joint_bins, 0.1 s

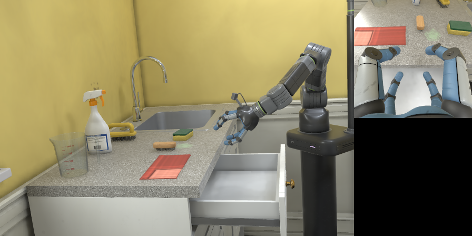R joints -50 44 -32 75 136 -55 53, 676 139 990, 60 -61 -51, -76 -24 -61, 78, tips 0 -47 147, 47 0 146, 1 48 147, -47 0 146. Camera 1607 1420 1393, -49 -85 -20, -85 51 -9

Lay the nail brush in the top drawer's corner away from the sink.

138 130 128 122 132 133 119 134 128 128 128 128 128 128 128 128 128 128 128 128
